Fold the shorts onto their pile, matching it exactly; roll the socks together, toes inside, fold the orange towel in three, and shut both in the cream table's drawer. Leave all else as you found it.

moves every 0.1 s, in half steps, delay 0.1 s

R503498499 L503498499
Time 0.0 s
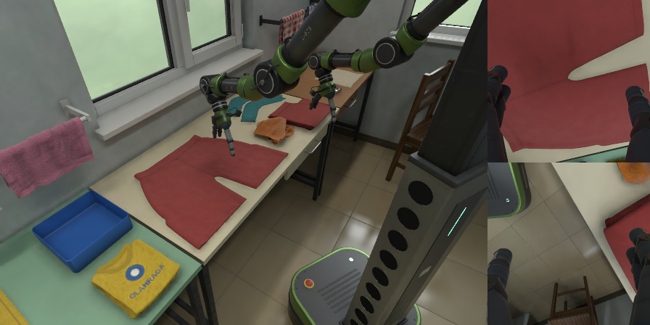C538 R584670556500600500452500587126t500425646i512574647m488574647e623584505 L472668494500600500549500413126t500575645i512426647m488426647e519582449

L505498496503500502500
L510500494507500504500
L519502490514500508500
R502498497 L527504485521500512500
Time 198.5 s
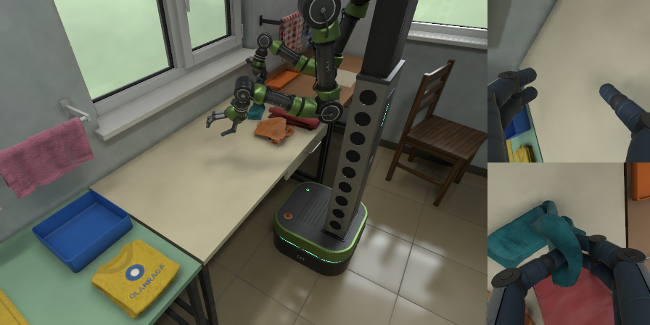C538 R511665637509591540559462572002t500492641i512510645m488512645e594640610 L462667519423564508564574521071t500544646i512456647m488457647e576641514

R472480445505490499500 L488490465491498511500
R478484455504492500500 L493492473492500509500
R485488466503494499500 L496492479494500506500
R493494480
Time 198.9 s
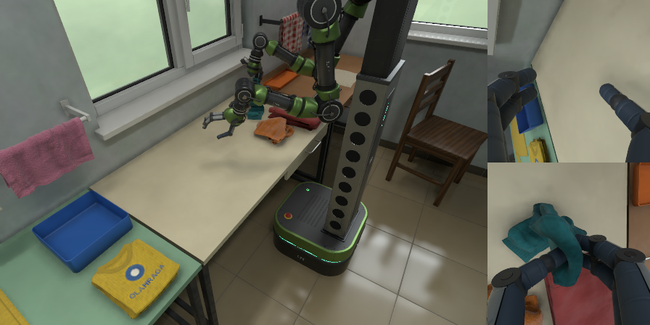C538 R505661627508589545554459573002t500493641i512510645m488512645e589639607 L459665512419559504558579517071t500544646i512456647m488457647e577641515

hold
L503498499499500502500
hold
hold
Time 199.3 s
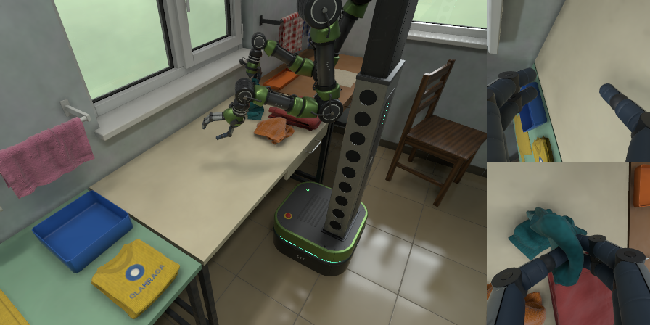C538 R504660624507589545553458574002t500493641i512510645m488512645e588639607 L458664510418558503557580516071t500544646i512456647m488457647e577641516

hold
hold
R502500501502500501500 L502500501
L503500502
hold
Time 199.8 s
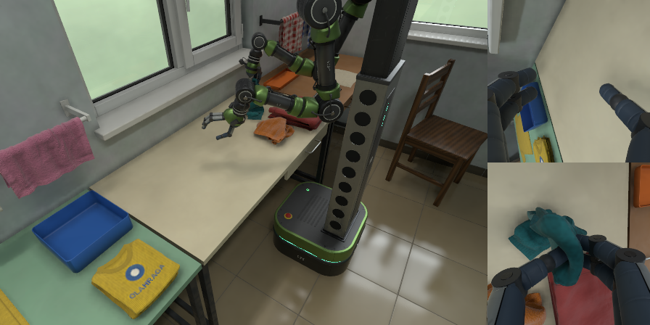C538 R504660624507589545553458574002t500493641i512510645m488512645e588639607 L459664510418557503557581516071t500544646i512456647m488457647e577641516

hold
hold
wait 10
B500503500
B500509500
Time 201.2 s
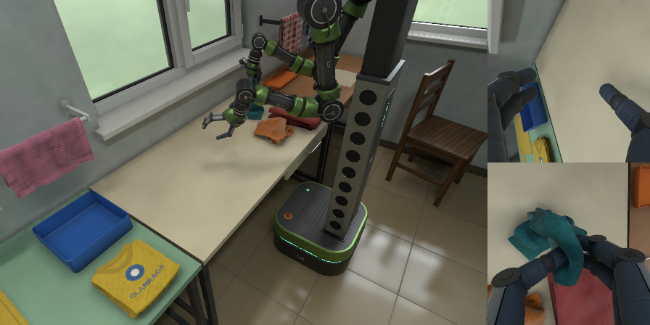C538 R504660624507589546553458574002t500493641i512510645m488512645e588639606 L459664510418557503557581515071t500544646i512456647m488457647e577641515

B500517500
B500526500
R499498495501500498500 B500535500
B501543500
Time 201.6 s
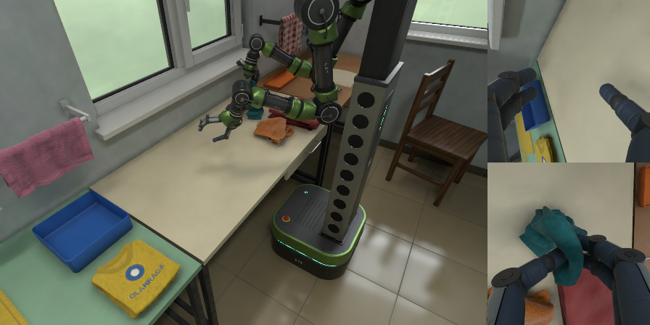C538 R500660618507589545553458574002t500493641i512510645m488512645e584639601 L454664504418557503557581515071t500544646i512456647m488457647e573641510

B501549500
L499500497 B500554501
B500558501
B500561500
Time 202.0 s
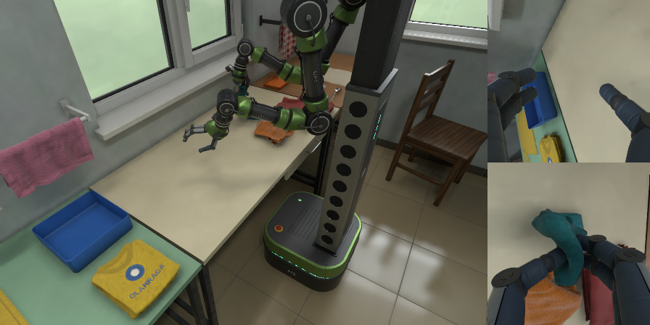C538 R485660596507589546553458574002t500493641i512510645m488512645e568639578 L439664482418557503557581516071t500544646i512456647m488457647e558641487

B500563500
B500564500
B501564500
B501563500
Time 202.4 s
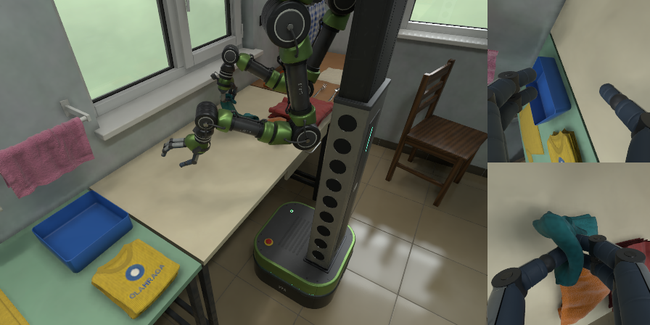C538 R469660572507589546553458574002t500493641i512510645m488512645e553639555 L424664458418557503557581516071t500544646i512456647m488457647e542641464

B501560501
B500555501
B500550500
B500545500
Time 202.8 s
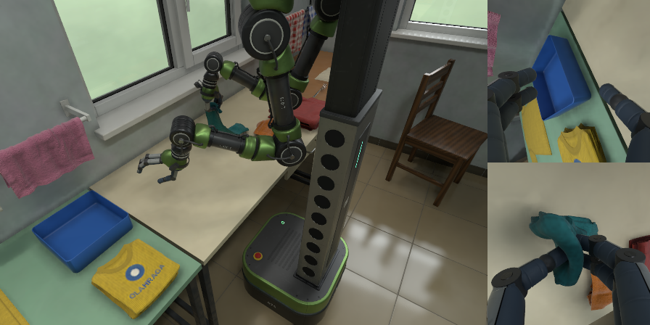C538 R456660553508589546553457574002t500493641i512510645m488512645e542639539 L411665439418557503557581516071t500544646i512456647m488457647e531641447

B501538500
B500530500
B500521500
B500513500
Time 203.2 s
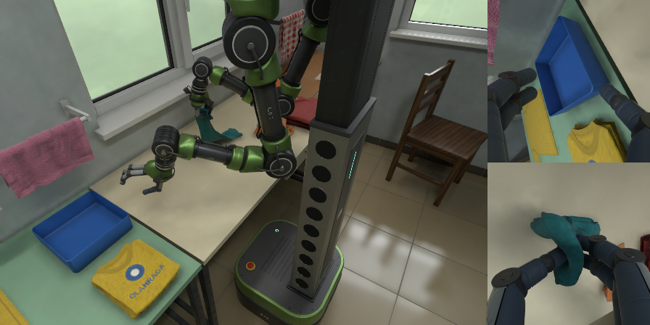C538 R447660540508589546553457574002t500493641i512510645m488512645e532639524 L402665427418557503557581516071t500544646i512456647m488457647e522641433

hold
hold
hold
hold
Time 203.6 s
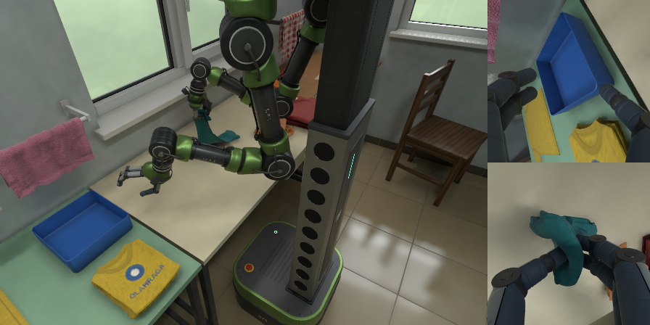C538 R447660539507589546553458574002t500493641i512510645m488512645e530639522 L402664425418557503557581516071t500544646i512456647m488457647e520641430

hold
hold
hold
hold
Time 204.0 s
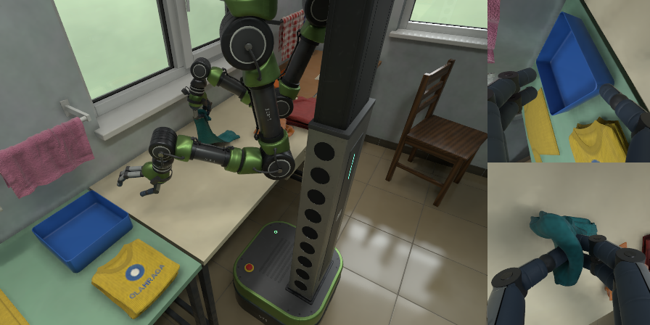C538 R446660539507589546553458574002t500493641i512510645m488512645e530639522 L401665425418557503557581516071t500544646i512456647m488457647e520641431

hold
R500500493 L502494501
R497500482501498498500 L501490503501500503500
R492502470501496498500 L500486504500502504500
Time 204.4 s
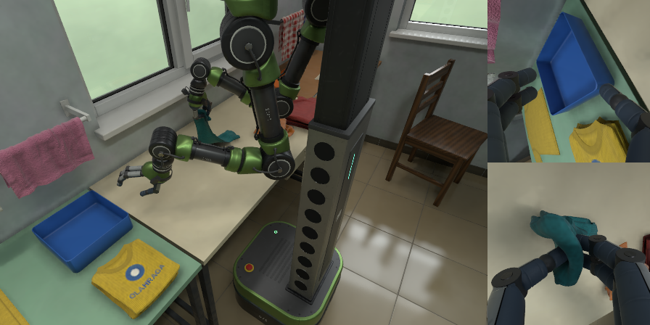C538 R446661538507589546552457574002t500493641i512510645m488512645e530639521 L401664425418557503557581516071t500544646i512456647m488457647e520641430

R488504461502496497500 L499482506500502507500
R486506453504494498500 L498478508499502509500
R484506447504494498500 L498474508501502510500
R483506444502494497500 L498472508501502510500
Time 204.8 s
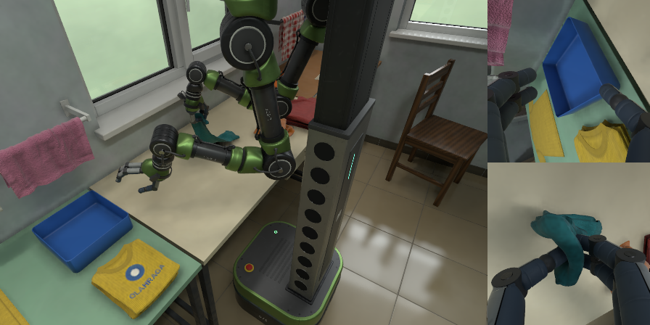C538 R444661531508588548550455574002t500493641i512510645m488512645e528638520 L400661427416554504553583515071t500544646i512456647m488457647e520641430

R483506444502494497500 L498472508501502510500
R483506444502494497500 L497474510499502509500
R483504446502494497500 L498474508499502509500
R483504449502494497500 L498474508499502509500
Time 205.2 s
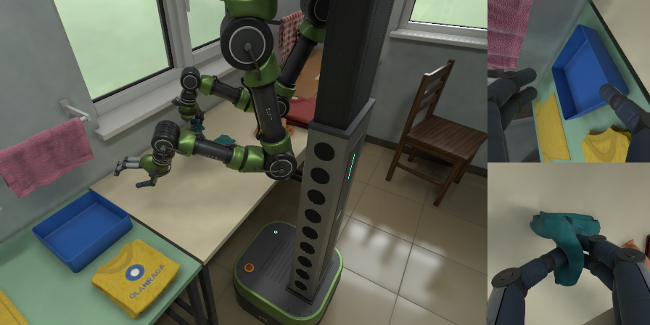C538 R440663521508587549546453575001t500493641i512510645m488512645e524637516 L400656428413549505549586515071t500544646i512456647m488457647e521640430

R485504454502494497500 L498476508499502509500
R490504462 L499480506500502507500
R493504473501496498500 L500486504
R497500485 L501492503501500503500
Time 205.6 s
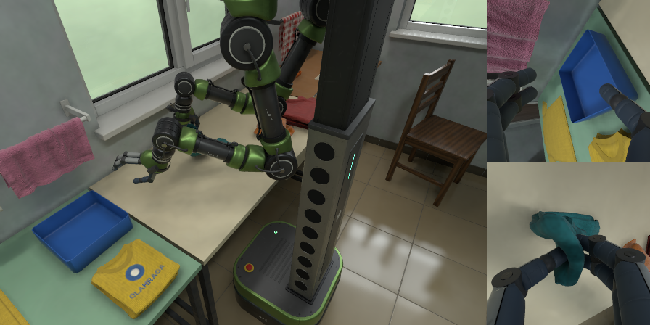C538 R437664513508586551542451576001t500493641i512510645m488512645e521635513 L399652429411545506545588514071t500544646i512456647m488457647e522640430

hold
hold
hold
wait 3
R503500499
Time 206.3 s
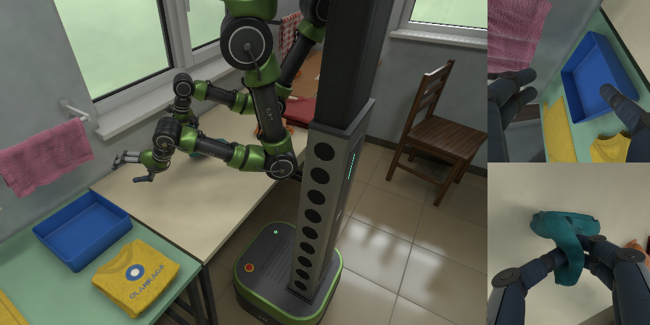C538 R437664512508586551542450576001t500493641i512510645m488512645e520634512 L398652429410544506544589514071t500544646i512456647m488457647e522640430

R503510499e500510500 L503508499e500510500
R503524499e500526500 L503524499e500526500
R502542501e500542500 L502542501e500542500
R502556501e500550500 L502554501e503548499
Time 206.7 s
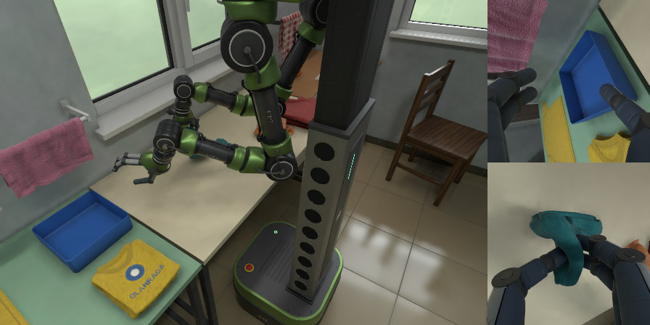C538 R437668511508586551542450576001t500493641i512510645m488512645e520638512 L399656429410544506544588514071t500544646i512456647m488457647e522644430

R502560501e502552501 L502558501e504550500
R502556501e502550501 L504554500e504550500
R502548501e500550500 L504548500e500550500
R503538499e498548499 L504538500e497550501
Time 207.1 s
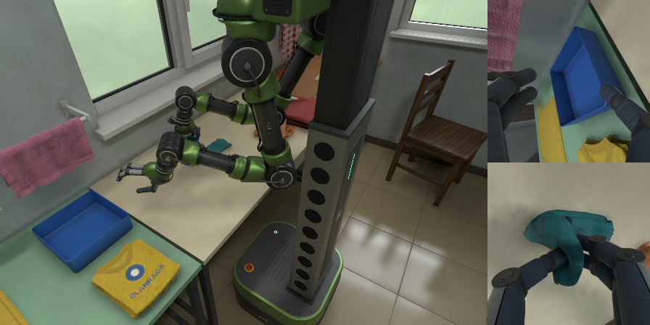C538 R437678512508586551542450576001t500493641i512510645m488512645e520645512 L398665429410544506544589514071t500544646i512456647m488457647e523651430

R503524499e497538498 L502524501e494542499
hold
hold
hold
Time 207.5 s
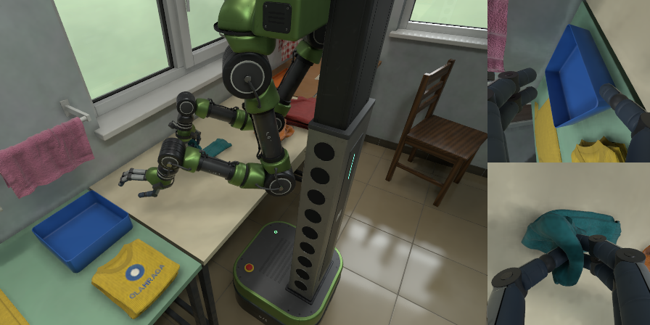C538 R436682511508586551542450576001t500493641i512510645m488512645e520652512 L398669430410544506544589514071t500544646i512456647m488457647e522658430

hold
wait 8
R502504497504500498500
R499510490505500496500
R497518482508500493500
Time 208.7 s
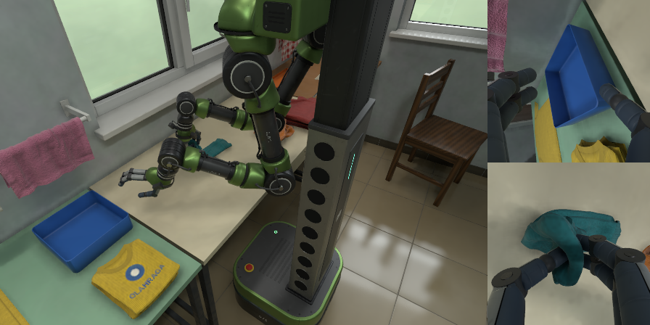C538 R437682511509585552541450576001t500493641i512510645m488512645e520652512 L398670430410544506544589514071t500544646i512456647m488457647e522658430

R495524476509502492500
R495528469511502488500
R492530466512502486500
R491532463514500487500
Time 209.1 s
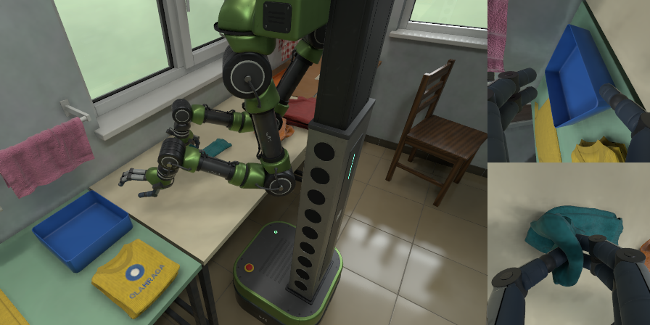C538 R435687507515581557538442572001t500493641i512511645m488512645e515649508 L398670429410544506544589514071t500544646i512456647m488457647e522658430

R491534463514500487500
R491534463514500487500m500482492
R490534465513500489500
R491530467512500491500
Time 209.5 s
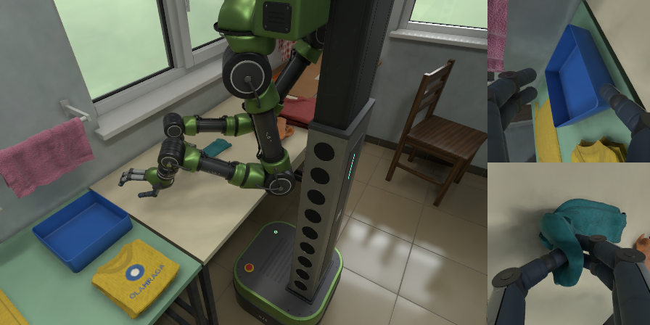C538 R434692501521574563534433566001t500493641i512511645m488512645e510646504 L398670429410544506544589514071t500544646i512456647m488457647e522658430

R492526470511500493500
R495520476510500494500
R497516482506498497500
R499508490i500483492
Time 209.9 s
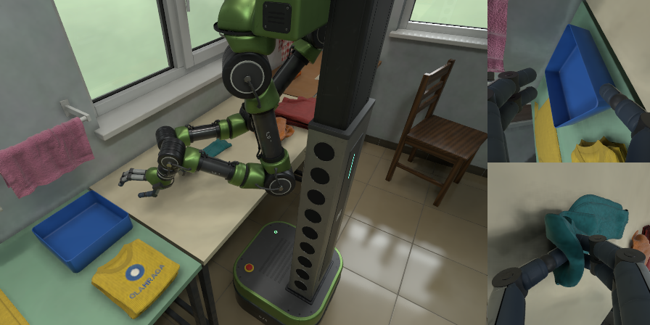C538 R432697495526568569530426561001t500493641i512511645m488512645e503640498 L398670429410544506544588514071t500544646i512456647m488457647e522658430

hold
R503500499500500500500
hold
Rt500516492
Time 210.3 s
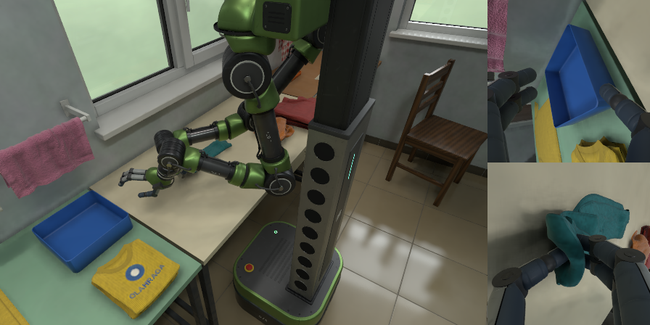C538 R431699494526566570529425560001t500493641i512511645m488512646e502639497 L398670430410544506544589514071t500544646i512456647m488457647e522658430

hold
R499498497497500501500
R498498492496500502500
R496498486494498503500
R494500483491496504500
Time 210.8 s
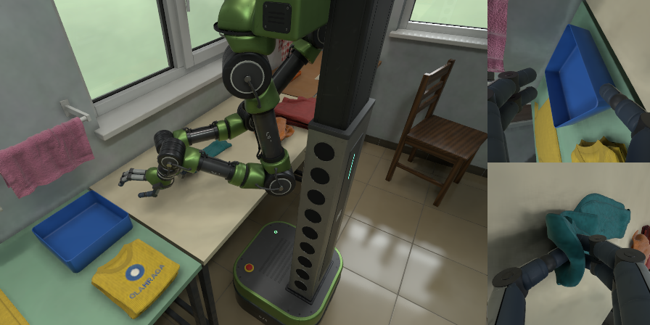C538 R431699493526567570529426561001t500493641i512511645m488512646e502638497 L398670429410544506544589514071t500544646i512456647m488457647e522658430

R493500480488496505500
R492500477485496505500
R492500474484496507500
R492500474484496507500
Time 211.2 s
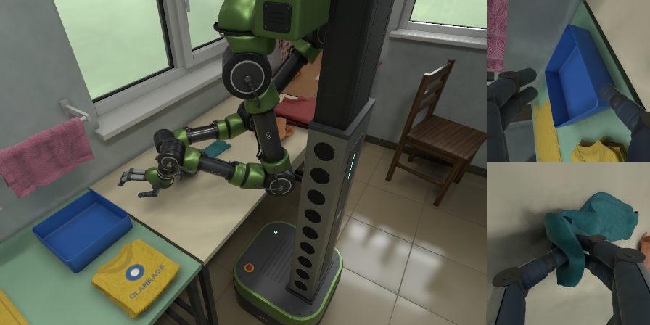C538 R429699490522572565530431566001t500493641i512511645m488512646e502639497 L398670429410544506544589514071t500544646i512456647m488457647e522658430

R492500474487496506500
R492500474487496506500
R493500475487496506500
R493500480487496506500
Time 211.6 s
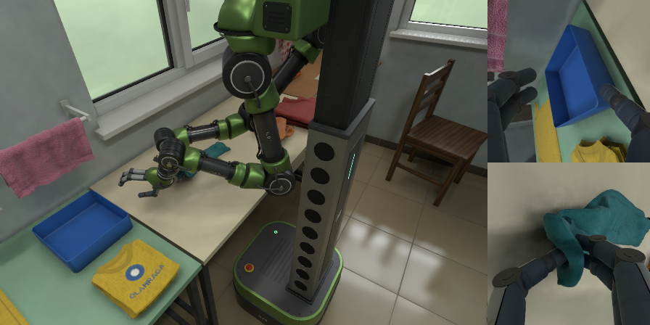C538 R427699485518579559531439573001t500493641i512511645m488512646e503639497 L398670430410544506544589514071t500544646i512456647m488457647e522658430

R496500484488496505500
R497498489
R500498493
hold
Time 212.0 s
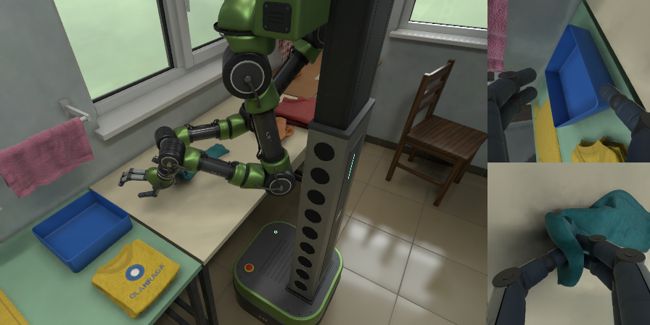C538 R426700481514583554531445577001t500493641i512511645m488512646e504640497 L398670430410544506544589514071t500544646i512456647m488457647e522658430

hold
hold
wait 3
R502500501
hold
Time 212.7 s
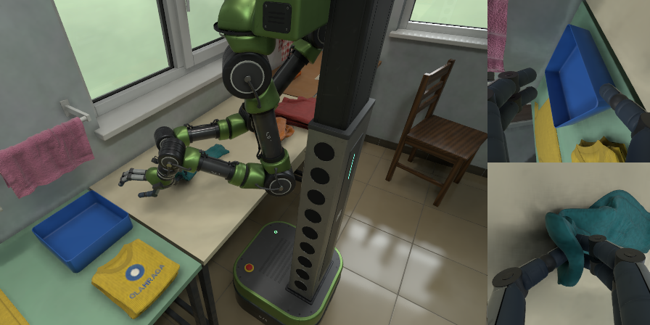C538 R426700481514583554531445577001t500493641i512511645m488512646e503640497 L398670430410544506544589514071t500544646i512456647m488457647e522658430

hold
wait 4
R502496501494500503500
R503494502488500505500
R504494505483500506500
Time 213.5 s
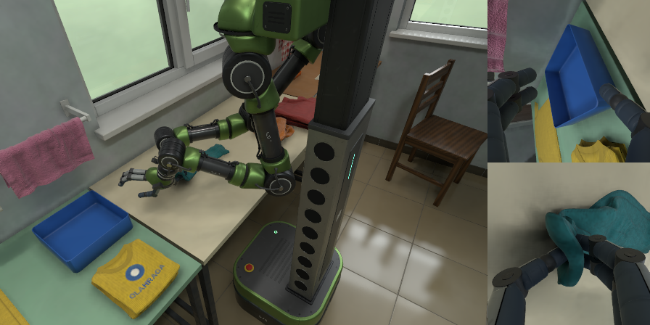C538 R426700481513584552532447578001t500493641i512511645m488512646e505641498 L398670429410544506544588514071t500544646i512456647m488457647e522658430

R504494505477502508500
R504494505473502510500
R503492506468502512500
R503492506467502513500
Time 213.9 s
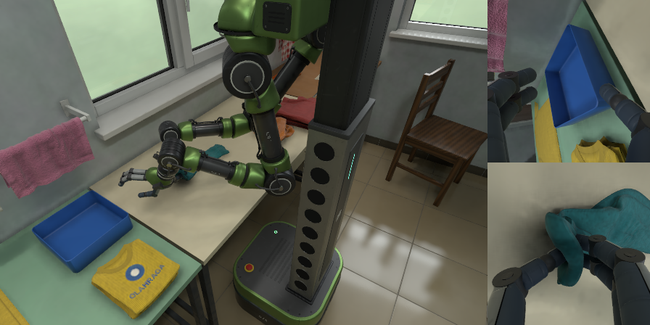C538 R426699481509592539535460585001t500493641i512510645m488512645e509645503 L398670430410544506544589514071t500544646i512456647m488457647e522658430

R505492507465502512500
R506494506467502513500
R505494507467500513500
R505494507467500513500t500517491m500482492
